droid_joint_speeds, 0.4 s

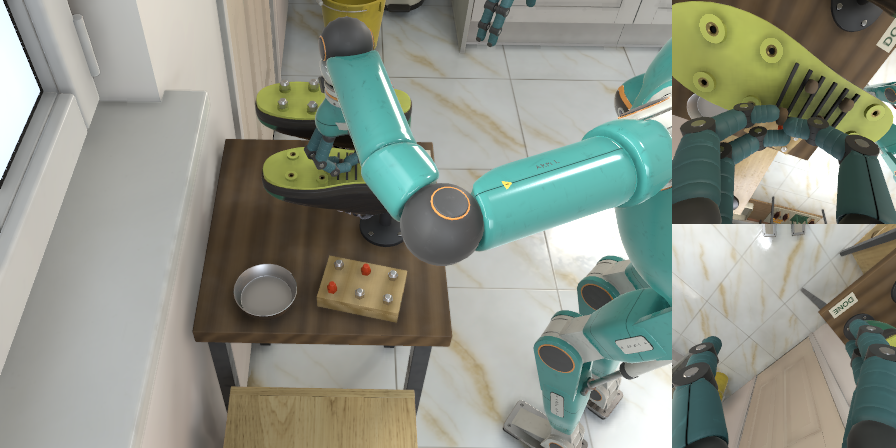R joints 115 44 -64 104 103 -100 -2, 420 -16 260, 0 0 -100, 0 100 0, 126, tips 0 -75 146, 12 74 147, -12 74 147. L joints 61 88 -29 105 -87 98 -84, 454 396 176, -1 0 -100, -47 -88 0, 0, tips 0 8 129, 12 -12 132, -12 -1 127. Torso joints 425. Base. Camera -38 994 971, 41 -48 -77, -76 -65 1

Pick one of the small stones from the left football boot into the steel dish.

[0.00, 0.00, 0.00, 0.00, 0.00, 0.00, 0.00, 0.00, 0.000, 0.000, 0.000, 0.000, 0.000, 0.000, 0.000, 0.000, 0.000, -0.07, 0.19, 0.08, -0.35, 0.09, 0.02, -0.59, 1.00, 0.000, 0.009, 0.008, 0.000, -0.006, 0.004, 0.000, -0.008, 0.009, 0.000, 0.000, 0.000, 0.000]
